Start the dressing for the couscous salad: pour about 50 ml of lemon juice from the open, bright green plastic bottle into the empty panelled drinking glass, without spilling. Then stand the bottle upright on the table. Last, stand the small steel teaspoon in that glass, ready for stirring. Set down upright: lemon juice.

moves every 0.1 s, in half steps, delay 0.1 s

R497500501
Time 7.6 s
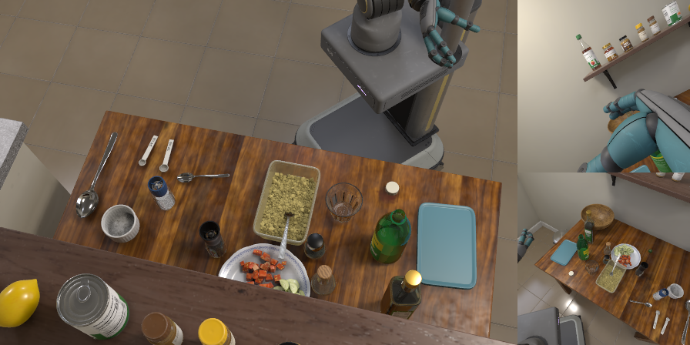C564 R580738428576521439438495421081t513490603i518589604m503590605e541744553

R494508490500502500500
R487520474502506501500
R479540449503512499500
R472558429504516500500
R466572411504520500500
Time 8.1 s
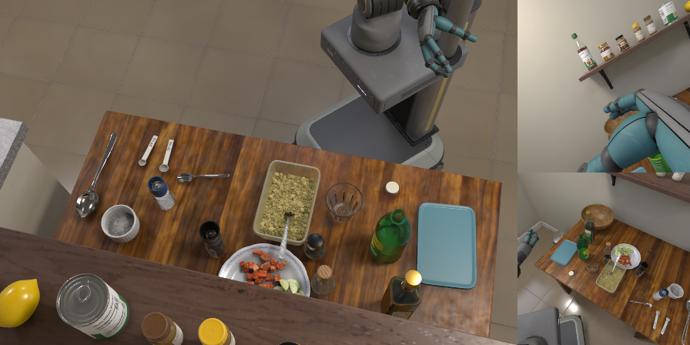C564 R578743421573521435434496425081t513490603i518589604m503590605e545740548

R463578403506522501500
R460584401506524501500
R458588404506526501500
R455594410506526501500
R450602418506526501500
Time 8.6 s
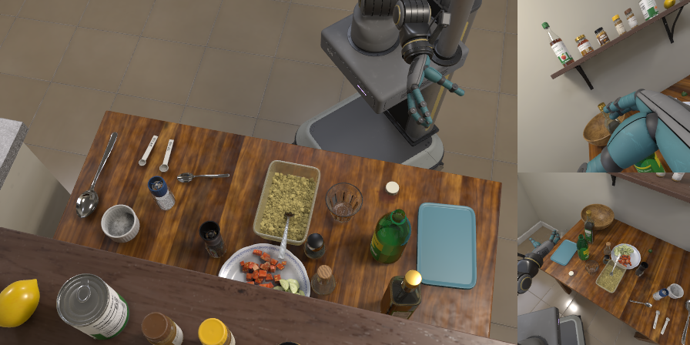C564 R570760401561526425423498436081t513490603i518589604m503590605e560731529

R448606429504526500500
R444612440504526500500
R443616454506526501500
R441620466506526501500
R442622476506526501500
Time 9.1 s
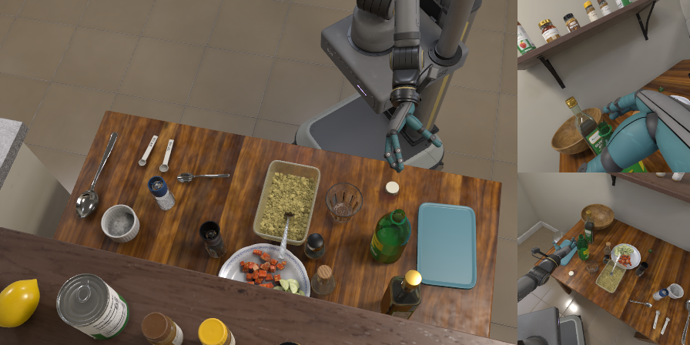C564 R559784388547529417413499451081t513490603i518589604m503590605e556730506

R443624483506526501500
R444622489506526501500
R448618491506524501500
R454602492505520503500
R464580495503516502500
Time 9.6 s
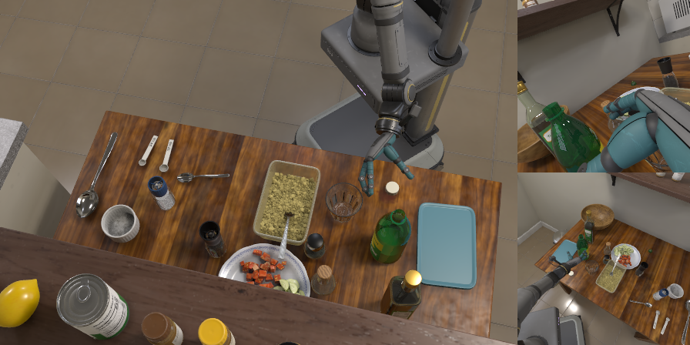C564 R548808385532533411406500467081t513490603i518589604m503590605e543737486

R476552498503510502500
R487526499
hold
hold
hold
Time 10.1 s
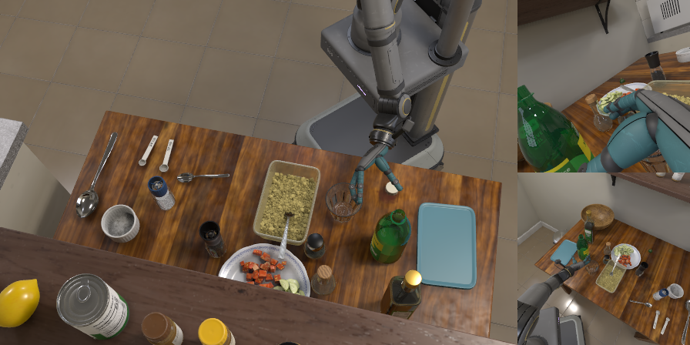C564 R545815384527535410404500471081t513490603i518589604m503590605e541740480

hold
hold
R496498502
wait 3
R498498499
R502506488
R505514471
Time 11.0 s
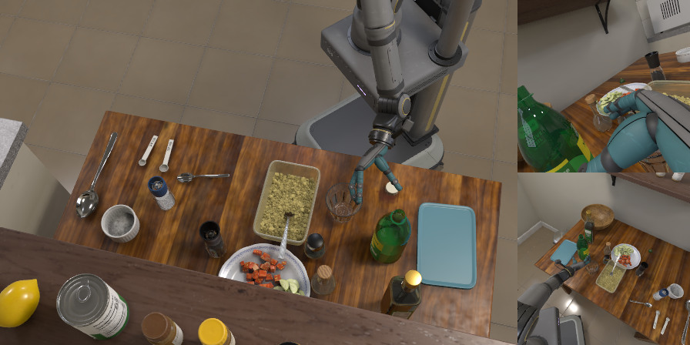C564 R545815384527535410404500471081t513490603i518589604m503590605e541740480

R510524450
R513530436
R516532431
R515530433
R517526438
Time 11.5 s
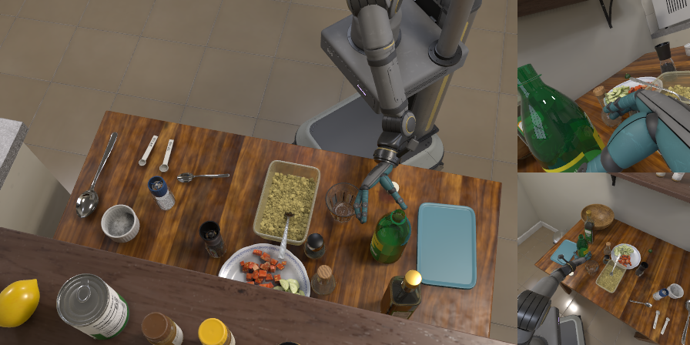C564 R548821372527535410404500471081t513490603i518589604m503590605e539749470

R516522444
R512518454
R508512466
R505508480
hold
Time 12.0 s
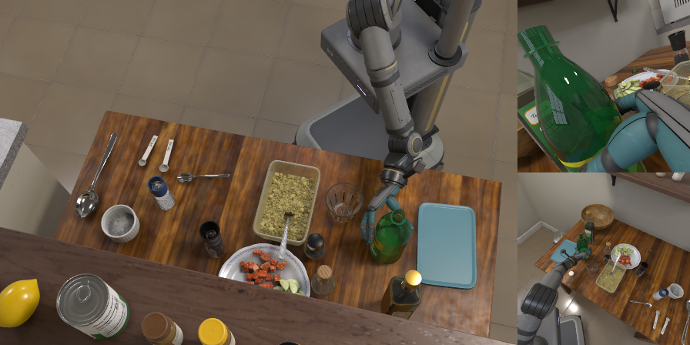C564 R550825362527535410404500471081t513489603i518589604m503590605e540756463

hold
hold
Ri500498501m500497500
Ri500495501m500495500
Rm500495500
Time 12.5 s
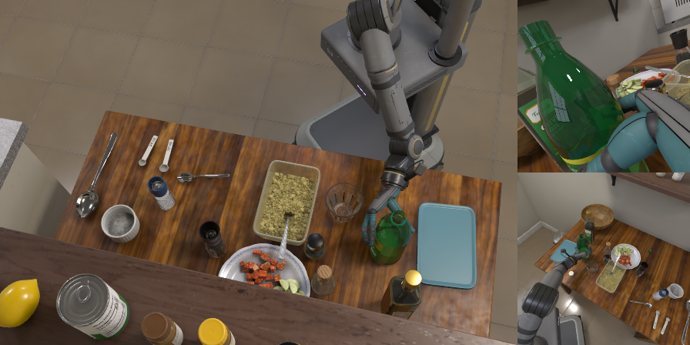C564 R551825362527535410404500471081t513489603i518587605m503587605e540756463

Ri500495500m500495500
Ri500495500m500495500
Ri500495500m500495500
Ri500495500m500495500
Ri500500501m500495500
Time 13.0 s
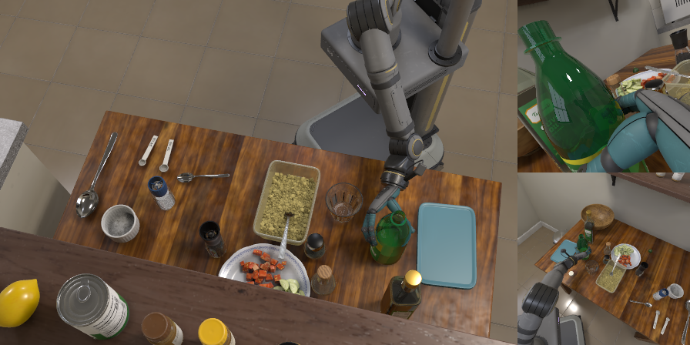C564 R550825362527535410404500471078t513489603i518580605m504580605e540756463

Ri500501500m500499500
Rt500515504i500491501m500496500
Rt500529504i500479500m500492500
Rt501541502i499473498m500486499
hold
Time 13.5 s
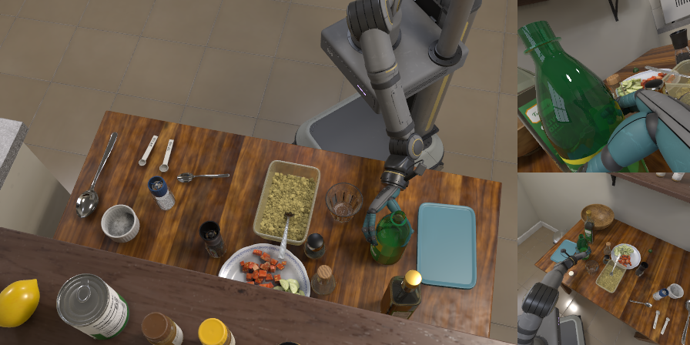C564 R551825362527535410404500471072t513495605i518579606m504579605e540756463

Rt501537500i499471497m500483498
hold
hold
R502476508
R509454517499500497500
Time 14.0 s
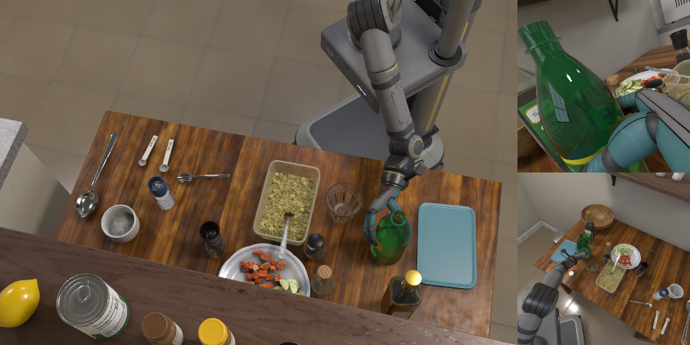C564 R551825362527535410404500471070t512496605i517578605m503579605e540756463

R515434527498502487500
R518430533497506477500
R519448532497508466500
R515472530496510459500
R514492524495510453500
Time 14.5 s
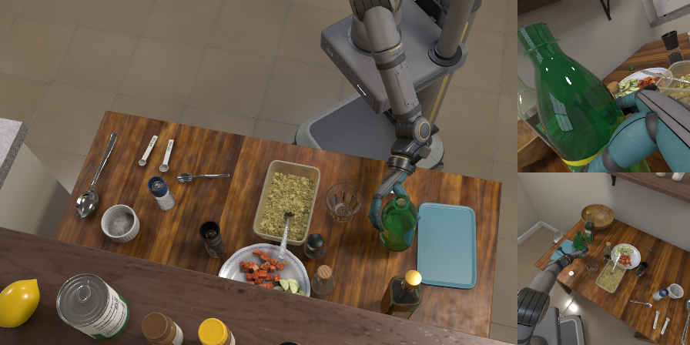C564 R554814368529528409405515474070t511496605i517578605m503579605e541747471

R510502522495510453500
R511506520495510453500t504535500
R509506521495512453500
R511506520496512451500
R511506520496512451500
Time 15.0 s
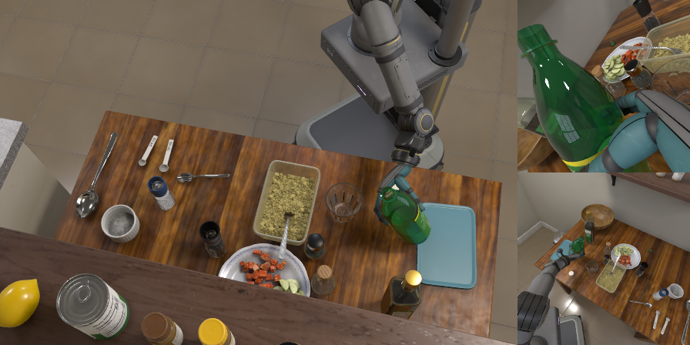C564 R557815371529516406412542480070t511496605i517578605m503578605e539746473

R511508520496510451500
R511506520495510453500
R511508520494510450500
R511506520496510451500
R511506520495510453500t505535501
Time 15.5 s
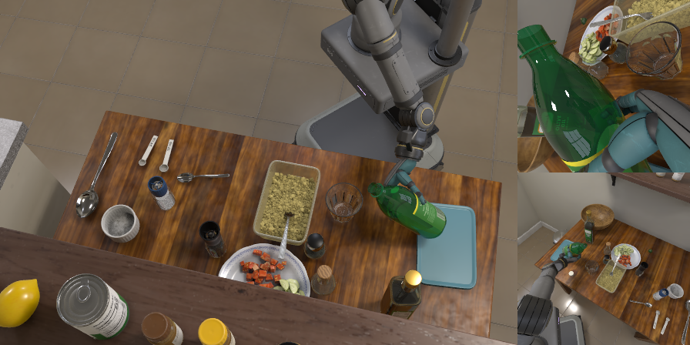C564 R559816376524502403432572484070t511496605i518578605m503579605e535746474

R512504519495510456500
R510504515496508463500
R505502512497506473500
R502500508498504483500
hold
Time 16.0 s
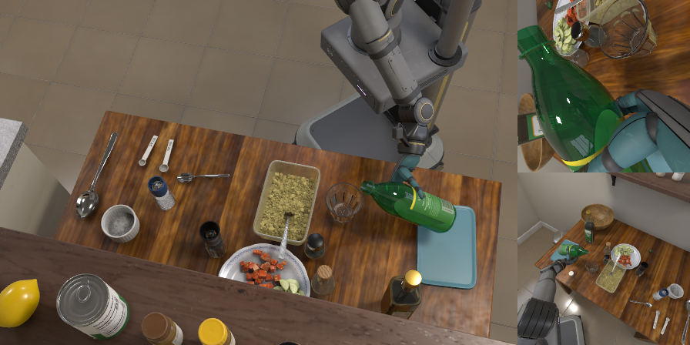C564 R561817378519495402450585486070t512496605i518578605m503579605e532747475

hold
hold
R497502501498500492500
R495508501495502485500
R492516502493504475500
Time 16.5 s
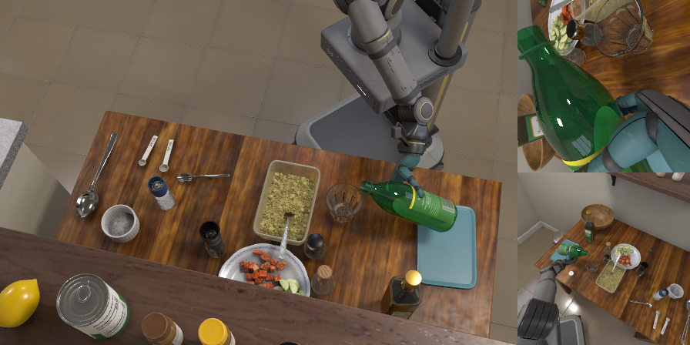C564 R561818378518493402454587485070t512496605i518578605m503579605e531748475

R492520502490504469500
R491522504489504464500t505534501i499471497
R491522504488504461500
R492516502489504464500
R495508501491504467500
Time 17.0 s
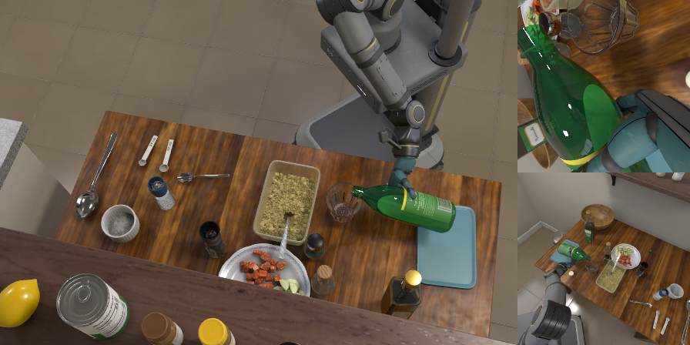C564 R559822379512482402475595480070t514495605i517578605m503578605e523755473

R496498502493502473500
R496494502494500478500t500539499i500472497
R496492502495500481500
R497492501495500481500
R499492502496500484500
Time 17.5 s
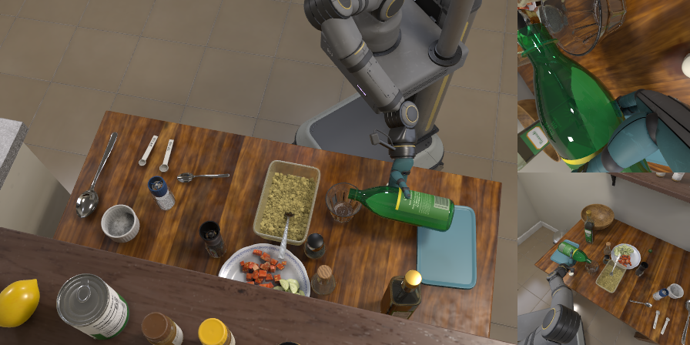C564 R559822379507477403490597476069t513497605i518578605m503579605e518758474

R499490502496500486500
hold
R499496502499500495500
hold
hold
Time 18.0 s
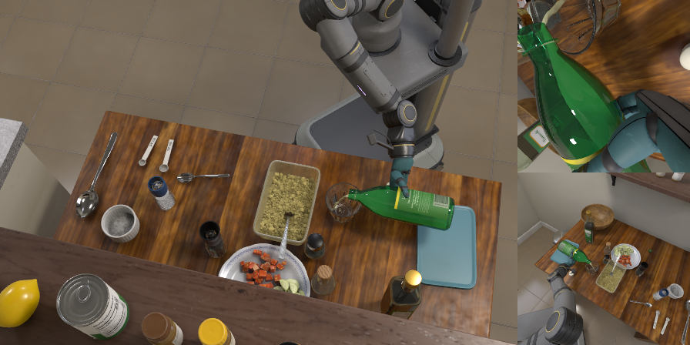C564 R559821379506475403497597475070t513497605i518579605m503579605e516760475

hold
hold
hold
hold
hold
